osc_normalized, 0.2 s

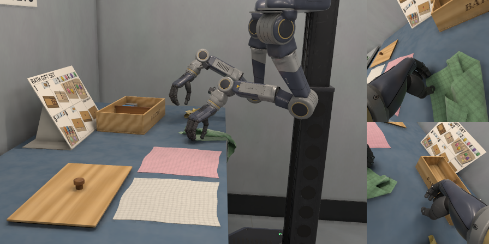R 433 -179 107, -3 7 -100, 88 48 0, 27, tips 15 26 125, 21 68 125, 4 68 126, -13 69 122, -27 71 110. L 344 60 19, 3 -3 -100, -92 -39 -1, 30, tips 15 -24 125, 21 -69 125, 4 -69 125, -13 -70 122, -27 -71 109. Base. Camera 262 1563 475, 9 -96 -26, -100 -10 2

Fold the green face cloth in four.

[0.000, 0.000, 0.000, 0.000, 0.000, 0.000, 0.42, 0.000, 0.000, 0.000, 0.000, 0.000, 0.000, 0.000, 0.000, 0.000, 0.000, 0.000, 0.000, 0.000, 0.000, 0.000, -0.001, -0.001, -0.022, 0.000, 0.000, 0.000, 0.37, 0.000, 0.000, 0.000, 0.000, 0.000, 0.000, 0.000, 0.000, 0.000, 0.000, 0.000, 0.000, 0.000, 0.000, 0.000, 0.000, 0.000, 0.000]
